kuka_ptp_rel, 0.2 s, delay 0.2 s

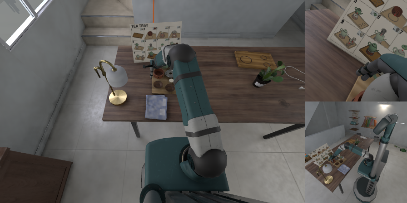R joints -14 61 79 2 15, 728 185 78, 0 16 -99, 100 2 0, 96, tips 16 -12 123, 21 106 124, 4 106 125. Torso joints 663. Base. Head 0 60. Camera 7 173 848, 50 0 -87, 0 -100 0

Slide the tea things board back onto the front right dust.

PTP_REL {A1 -0.27, A2 2.42, A3 -4.96, A4 2.51, A5 1.22}
